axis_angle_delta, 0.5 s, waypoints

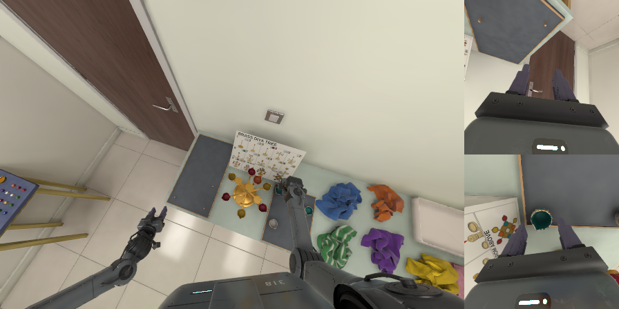R 331 -332 83, 1 0 -100, -97 22 -1, 63. L 273 361 240, 67 0 -74, 0 100 0, 47. Base. Head -6 69. Camera 216 -6 1078, 36 -4 -93, -10 -99 0

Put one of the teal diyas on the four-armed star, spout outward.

right position: 0.1 0.0 -4.3; rotation: 0.09 1.00 0.02 0.5
left position: 0.0 0.0 0.0
base: 0.0 0.0 0.0
head: 0.2 0.0
